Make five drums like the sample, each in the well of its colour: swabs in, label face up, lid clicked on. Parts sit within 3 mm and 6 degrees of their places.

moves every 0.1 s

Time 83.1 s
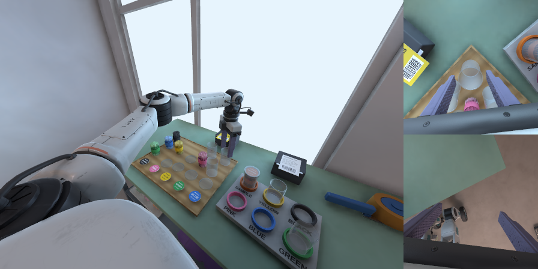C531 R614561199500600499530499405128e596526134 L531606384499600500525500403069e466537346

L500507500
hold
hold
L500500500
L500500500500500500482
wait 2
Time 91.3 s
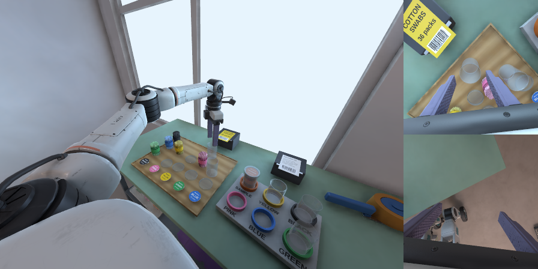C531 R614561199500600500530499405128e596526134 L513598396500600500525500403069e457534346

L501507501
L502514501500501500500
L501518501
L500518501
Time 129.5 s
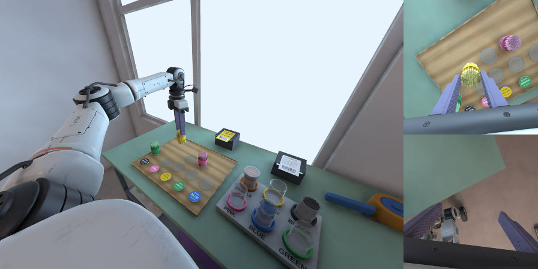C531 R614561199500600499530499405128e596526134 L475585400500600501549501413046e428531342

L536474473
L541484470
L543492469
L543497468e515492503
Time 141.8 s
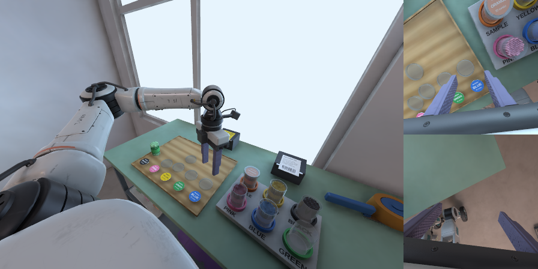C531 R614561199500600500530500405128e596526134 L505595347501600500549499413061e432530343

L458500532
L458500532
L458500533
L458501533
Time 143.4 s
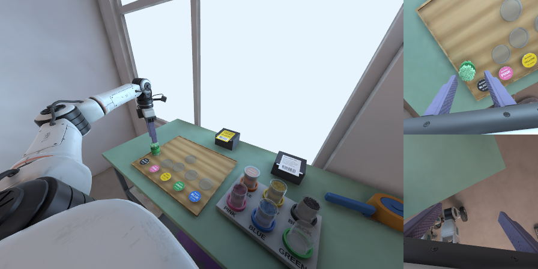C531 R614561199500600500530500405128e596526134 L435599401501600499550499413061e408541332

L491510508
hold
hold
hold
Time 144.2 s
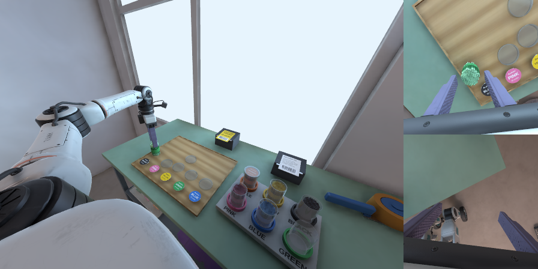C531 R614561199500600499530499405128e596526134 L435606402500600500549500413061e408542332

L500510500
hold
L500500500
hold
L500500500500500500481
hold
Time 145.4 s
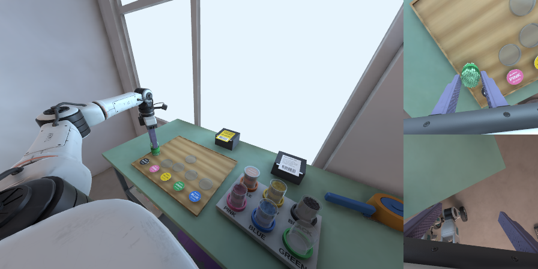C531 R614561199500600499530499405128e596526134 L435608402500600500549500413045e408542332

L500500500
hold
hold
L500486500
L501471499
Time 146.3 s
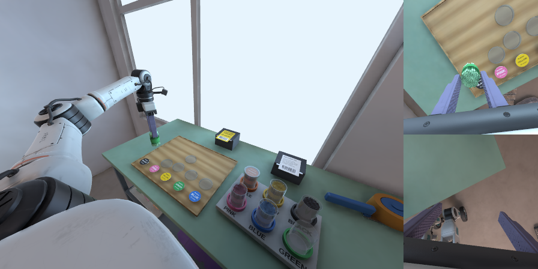C531 R614561199500600499530499405128e596526134 L440587398500600501549501413045e409540332

L535474472
L540483469
L541492467
L542497466
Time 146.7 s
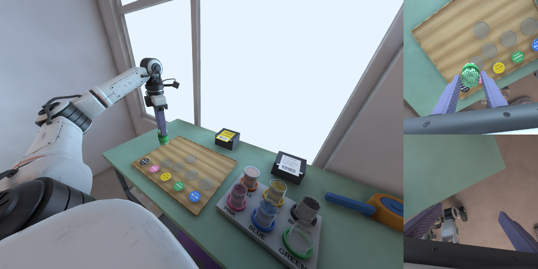C531 R614561199500600499530499405128e596526134 L456579385500600501549501413045e409539333

L543500466
L543501466
L543501465e512492506
L543501465
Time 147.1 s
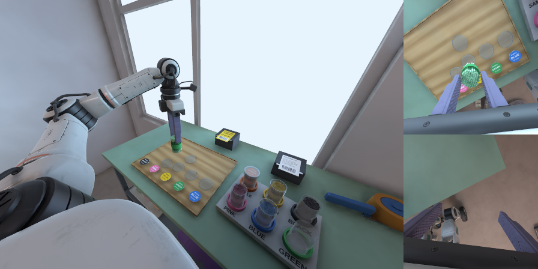C531 R614561199500600499530499405128e596526134 L474579370499600501549501413045e413537335

L543500466
L543501466
L543500466
L542500466
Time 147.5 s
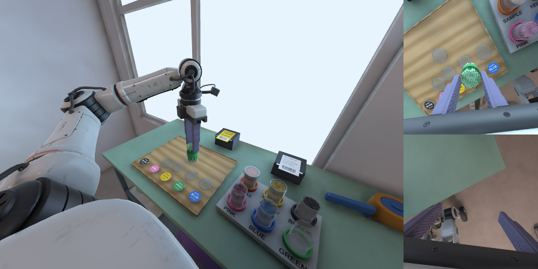C531 R614561199500600499530499405128e596526134 L493578355500600501549501413045e423533340

L542500466
L542500467e534487509
L543500466e537487508
L542500467e540488506
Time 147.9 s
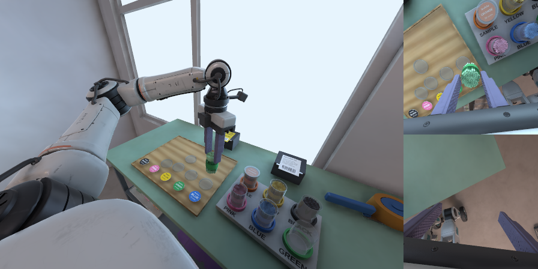C531 R614561199500600499530499405128e596526134 L511579340500600501549501413045e439528344

L542500467e543487503
L542500467
L542500466
L542500466
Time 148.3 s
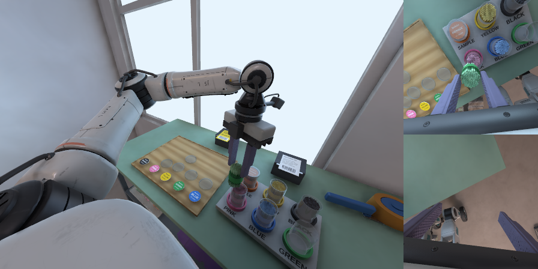C531 R614561199500600499530499405128e596526134 L530579325499600500549501413045e458523344

L542500466
L542500467
L542500467
L542500466
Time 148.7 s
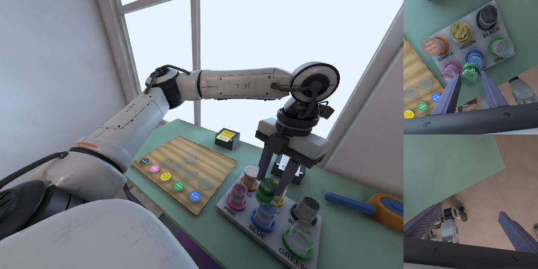C531 R614561199500600499530499405128e596526134 L548579310499600500549500413045e480520339

L542499466e544493478
L540499468e540494476
L534500473e533495477
L525501480e524499482
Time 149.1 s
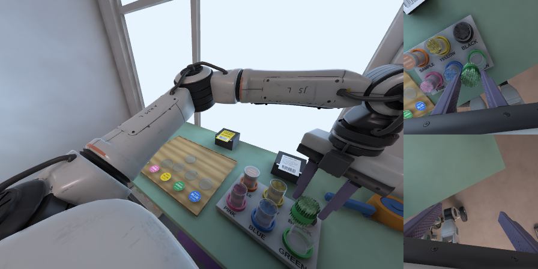C531 R614561199500600499530499405128e596526134 L565579296499600500549501413045e498518329

L513500490
L504500497
hold
hold
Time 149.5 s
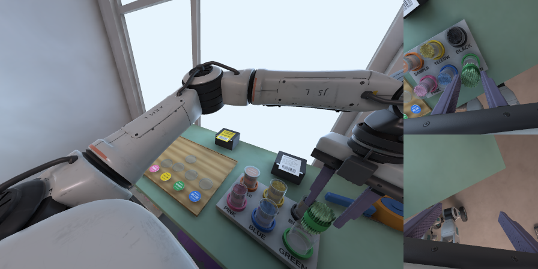C531 R614561199500600499530499405128e596526134 L569578294500600500549500413045e501518326

L500508501
L500517501
L500523501
L501526501
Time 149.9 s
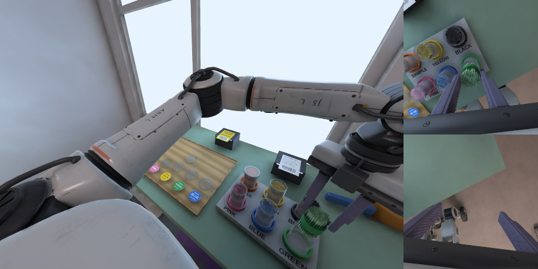C531 R614561199500600499530499405128e596526134 L569585294500600500549500413045e501521327

L500529501
L500530500
L500526500
L500520500500500500510
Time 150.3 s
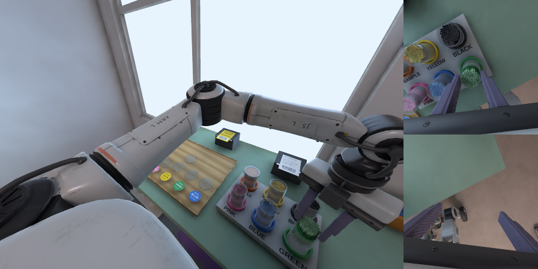C531 R614561199500600499530499405128e596526134 L569597294500600500549500413045e502527328

L500511500500500500509
hold
hold
hold
hold
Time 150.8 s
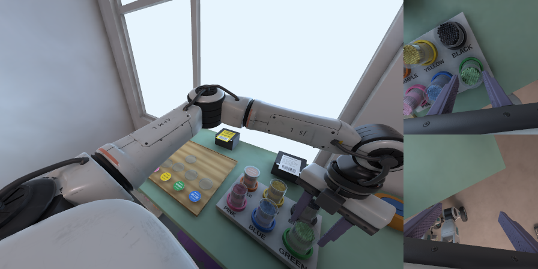C531 R614561199500600499530499405128e596526134 L569600294500600500549500413054e502528329

L500500500
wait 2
L491493504500500500506
L481486510
L468487518
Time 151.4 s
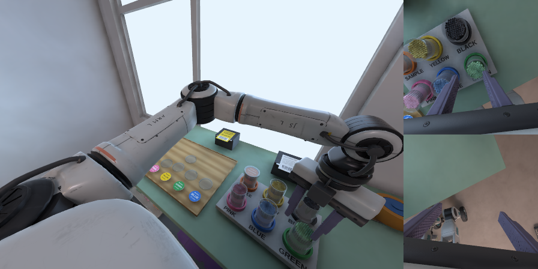C531 R614561199500600500530500405128e596526134 L563596297500600500549500413054e498527331

L458492523
L453496526
L452498526
L452499526
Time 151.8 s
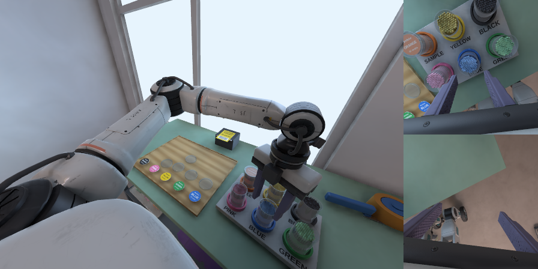C531 R614561199500600500530500405128e596526134 L543595308501600500549500413060e478526341

L452500526e446502513
L452500526e445503509
L452500526e445506505
L452500526e443508501
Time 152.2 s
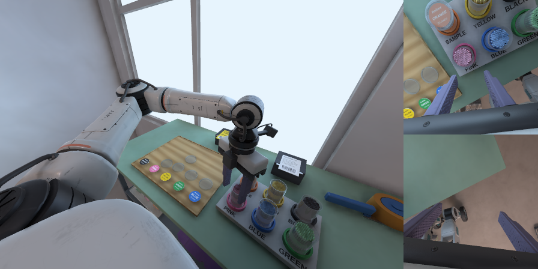C531 R614561199500600500530500405128e596526134 L522595320501600500549500413060e454528346

L452501526e445509496
L452501526
L452500526
L452501526
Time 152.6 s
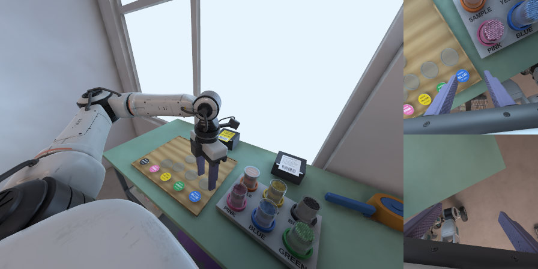C531 R614561199500600500530500405128e596526134 L501595331501600500549500413060e429533342

L453504526
L454510525
L456517524500499501500
L462528520
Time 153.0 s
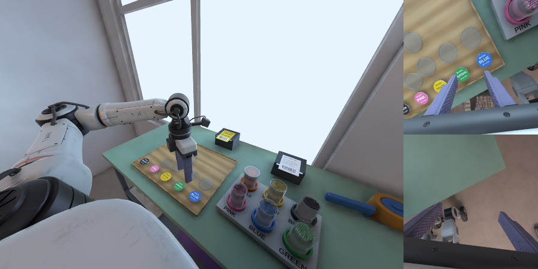C531 R614561199500600500530500405128e596526134 L481601342501600500550499413060e409541332

L470536516
L483536510
L493530504
L499517501
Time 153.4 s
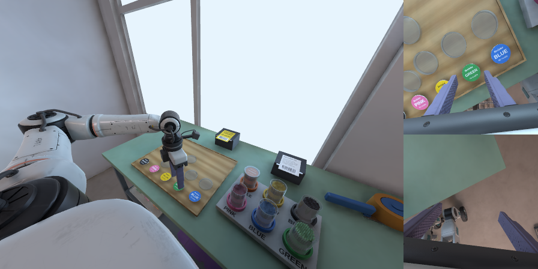C531 R614561199500600500530500405128e596526134 L475615346500600499550500413060e402544327

L500506500
hold
hold
L502506499
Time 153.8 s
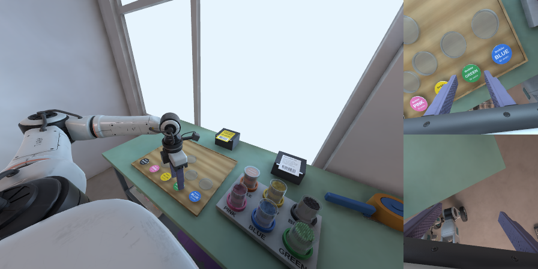C531 R614561199500600499530499405128e596526134 L475616346500600500550500413060e402544327

L503513499
L501516499
L500513500
L500508500500501499500
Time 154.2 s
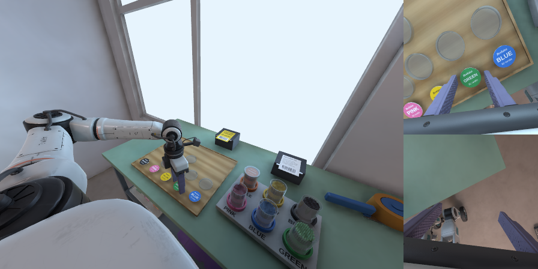C531 R614561199500600499530499405128e596526134 L475622345500600500549500413060e403544328

hold
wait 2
L500500500500500500482
hold
hold
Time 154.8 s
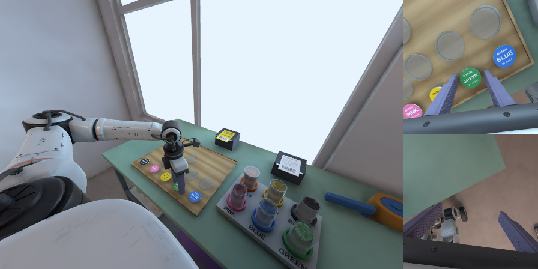C531 R614561199500600499530499405128e596526134 L475622345501600500549500413050e403544327

L501500500
hold
L500500500
hold
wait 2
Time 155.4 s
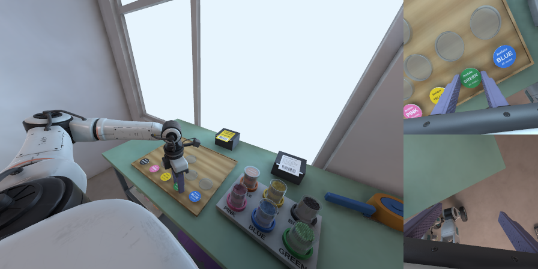C531 R614561199500600499530499405128e596526134 L475622345501600500549500413046e403544328

L500486500
L502470499
L508458495500500501500
L516454491
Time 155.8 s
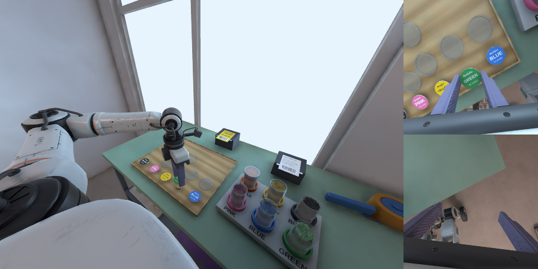C531 R614561199500600499530499405128e596526134 L478608344500600500549500413046e403543328

L527458486500501501500
L537467480e534485523
L544478476500502500500e541481525
L547487475e546480523
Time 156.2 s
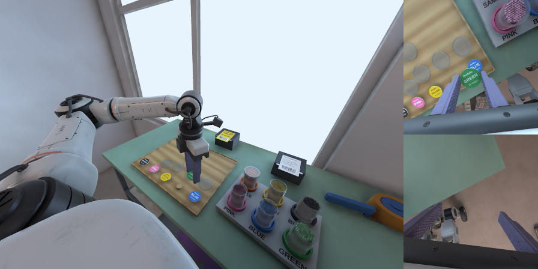C531 R614561199500600499530499405128e596526134 L494596335499600501547501412046e417537337

L548495474
L549499473499501499500
L549500473
L549500473500502499500
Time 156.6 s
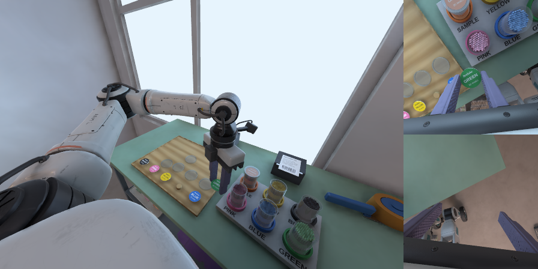C531 R614561199500600499530499405128e596526134 L515595323499600501546501411046e441531345

L549500473e556488503
L549500474
L549500474499501499500
L549501473499502499500
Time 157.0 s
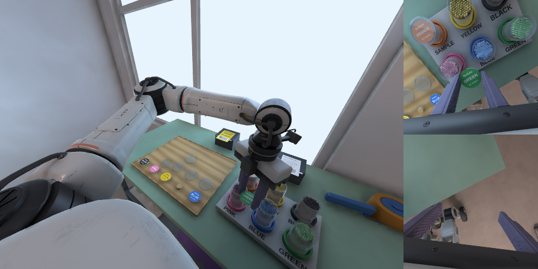C531 R614561199500600499530499405128e596526134 L537595311499600500544500410046e467527344

L549500474
L549500474500501499500
L548500474
L547501475501501499500e546497475
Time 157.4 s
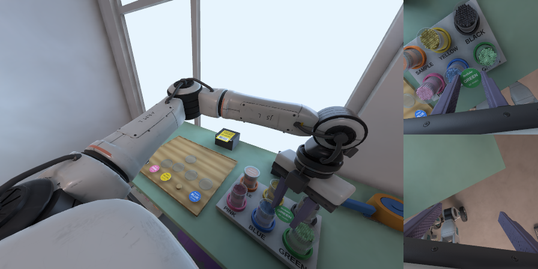C531 R614561199500600499530499405128e596526134 L558595300499600500543500410046e490526336

L540502479
L529502485500501499500
L515501492
L505500498
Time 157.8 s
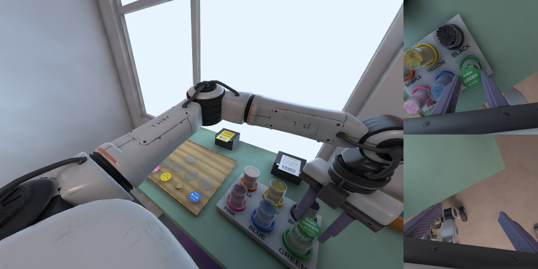C531 R614561199500600499530499405128e596526134 L568596294500600500542500409046e502526328

hold
hold
hold
hold
L500505501500501500500
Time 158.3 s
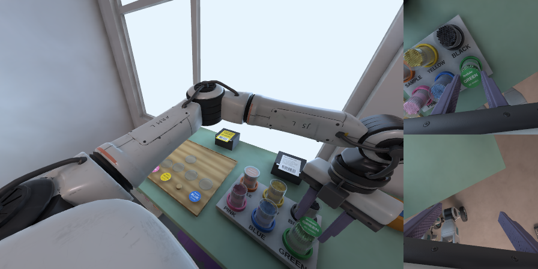C531 R614561199500600499530499405128e596526134 L569596294500600500542500409046e502526328

L500510501
L500512500
L500509500500500500510
L500506500500500500509
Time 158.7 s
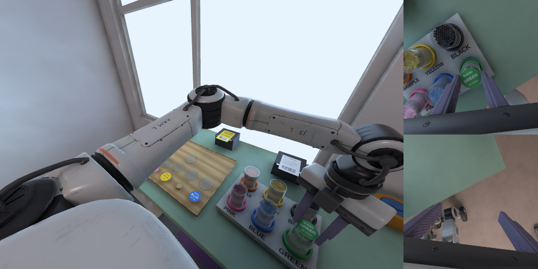C531 R614561199500600499530499405128e596526134 L569600294500600500541500409046e502528329

hold
hold
hold
hold
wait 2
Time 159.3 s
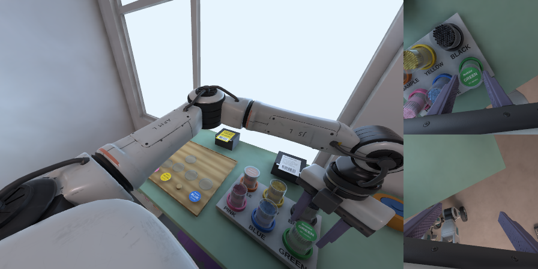C531 R614561199500600499530499405128e596526134 L569601294500600500541500409055e502529329

L494491503500501500505
L486484507
L472486514500503500500
L461492520500505500500
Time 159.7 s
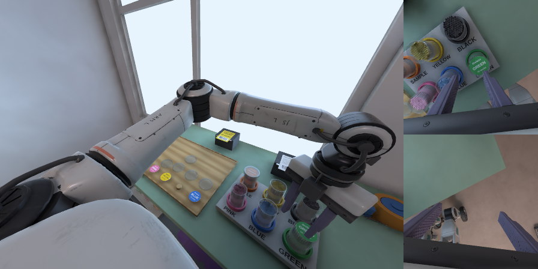C531 R614561199500600500530500405128e596526134 L560596299500600500538500407055e496526333

L456496523500506500500
L454498523500506500500
L454499523500506501500
L454500524500506501500
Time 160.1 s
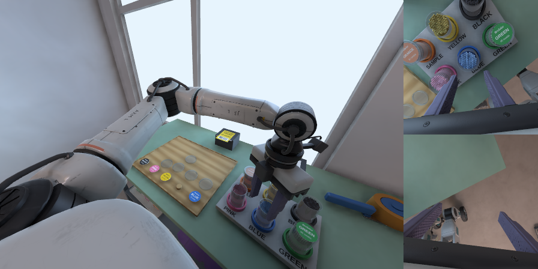C531 R614561199500600500530500405128e596526134 L540595309501600500529500404060e476527342

L454500524500505501500e450502510
L454500523500505501500e449502506
L455500523500506501500
L455500523500506501500
